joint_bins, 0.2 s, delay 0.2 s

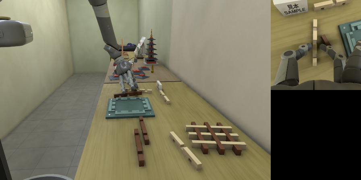R joints -23 71 13 83 -90 50 -155, 668 217 40, 39 -35 -85, -59 -81 7, 26, tips 0 -26 176, 30 125 157, 0 23 178, -30 125 157. Torso joints 887. Camera 275 -767 378, 36 88 -32, 93 -38 0

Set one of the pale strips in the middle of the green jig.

128 129 128 127 128 128 129 44 128 128 128 128 128 128 128 128 128 128 128 128 128
